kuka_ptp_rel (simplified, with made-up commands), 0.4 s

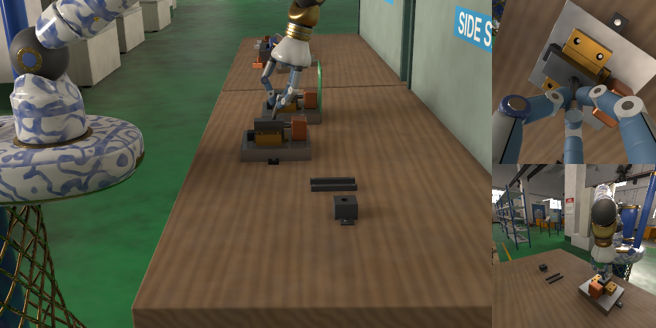R joints -4 51 34 71 -20 82 32, 515 209 121, -30 -5 -95, 95 8 -30, 6, tips 0 -11 146, 9 5 146, -11 6 146. Torso joints 535. Base. Camera 609 -1087 449, -13 93 -35, 99 12 -5

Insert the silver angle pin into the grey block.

PTP_REL {A1 0.09, A2 0.23, A3 -0.24, A4 1.43, A5 -0.12, A6 -1.60, A7 0.22}
GRIP(0.0)
SET_thumb({thumb_x 0.0, thumb_y -3.0, thumb_z 2.3})
SET_index({index_x 4.3, index_y 1.9, index_z 3.7})
SET_middle({middle_x -3.8, middle_y 1.4, middle_z 2.8})
